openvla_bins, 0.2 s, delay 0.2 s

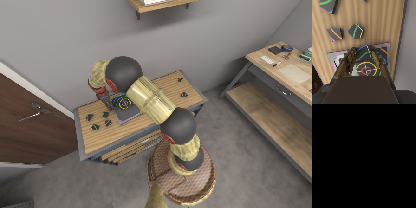R -358 13 910, -1 51 86, -40 -79 46, 55. Base. Camera 869, 1 -51 -86

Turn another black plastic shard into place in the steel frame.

133 131 131 129 131 131 96 128 128 128
